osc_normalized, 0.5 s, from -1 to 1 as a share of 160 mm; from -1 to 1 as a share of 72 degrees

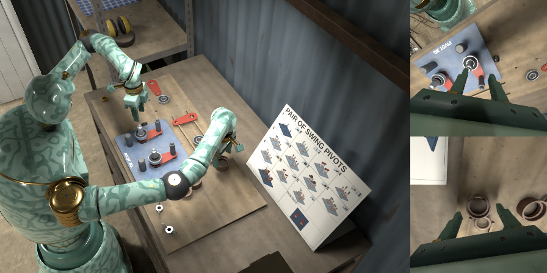R 652 -166 67, 0 0 -100, -88 -48 0, 77. L 427 109 157, 0 -2 -100, 63 77 -2, 46. Base. Camera 207 -960 1233, 28 59 -75, 90 -44 -1

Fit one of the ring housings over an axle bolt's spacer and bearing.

[0.000, 0.000, 0.000, 0.000, 0.000, 0.000, -0.41, 0.081, 0.260, -0.175, -0.233, -0.072, -0.325, 0.17, 0.000, 0.000, 0.000]
